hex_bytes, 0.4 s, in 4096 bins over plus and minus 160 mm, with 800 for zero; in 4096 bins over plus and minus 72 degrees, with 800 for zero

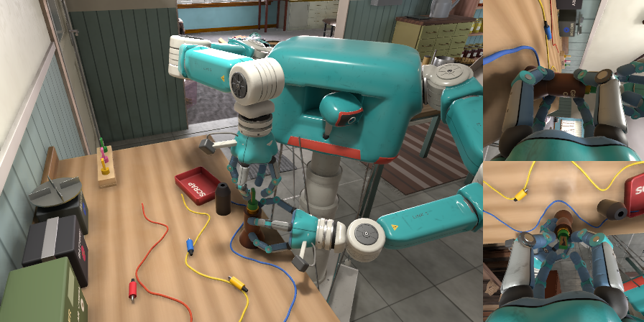R 25 379 505, 0 100 -1, 47 1 88, 36, tips 0 -25 123, 24 0 123, 0 24 123, -24 0 123. L 34 466 501, -95 7 31, -27 -70 -66, 44, tips 0 29 122, 28 0 123, 0 -28 123, -32 0 122. Base. Camera 521, 0 53 85, 100 -1 0

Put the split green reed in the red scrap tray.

7FD8069807FB803807BB980082E8007D38007FC8007D17FF82F8007FF800800800800800800C5B800800800800800800800800800800800800800800800
